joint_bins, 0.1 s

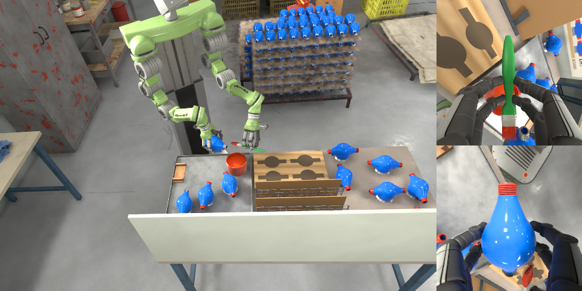R joints -19 -21 54 87 132 149 22, 415 -29 160, 3 22 -97, -53 83 18, 69, tips 18 -43 146, 18 42 146, -18 42 146, -18 -43 146. L joints 3 -29 86 47 55 -94 143, 570 114 188, 41 -42 -81, 32 -77 56, 12, tips 18 12 146, 18 -16 146, -18 -11 145, -18 11 145. Torso joints 719. Base. Camera 1538 -411 1396, -65 23 -73, 45 88 -12

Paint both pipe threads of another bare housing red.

128 128 128 128 128 128 128 110 128 128 128 128 128 128 128 128 128 128 128 128 126 125 128 130 127 130 128 0 128 128 128 128 128 128 128 128 128 128 128 128 128 128 128 128
